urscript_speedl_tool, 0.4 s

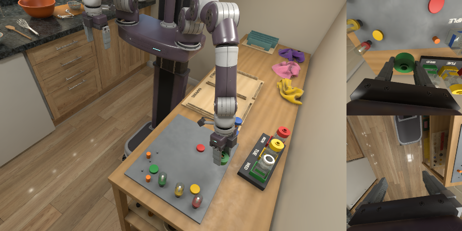R -292 445 898, 0 100 0, 85 0 -52, 94. L 252 637 451, 18 96 -21, 73 1 68, 51. Base. Camera 1641, 7 69 72, 99 -10 0

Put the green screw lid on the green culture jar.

speedl(in_tool([0.000, 0.000, 0.000, 0.00, 0.00, 0.00]), a=5) # right
rq_move(0) # right
speedl(in_tool([-0.204, 0.209, -0.022, -0.30, 0.01, -1.01]), a=5) # left
rq_move(131) # left
set_base([0.000, 0.000, 0.000])
